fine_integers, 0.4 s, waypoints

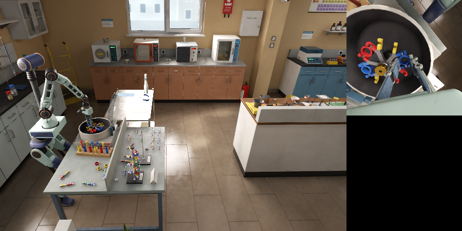R 346 138 156, 1 1 -100, -85 53 0, 33. Base. Camera 1115 -1753 1351, 4 86 -51, 100 -4 1
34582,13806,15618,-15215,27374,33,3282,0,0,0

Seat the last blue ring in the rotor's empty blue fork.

34554,13771,15243,-15222,27357,27,2649,-24,14,-2
